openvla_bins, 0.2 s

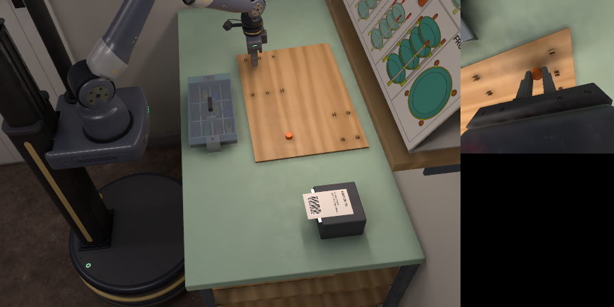R 84 -325 1603, 8 62 78, -7 -78 63, 21. Base. Camera 1922, -8 -63 -77

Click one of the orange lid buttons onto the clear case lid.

117 118 107 128 128 128 1 128 128 128
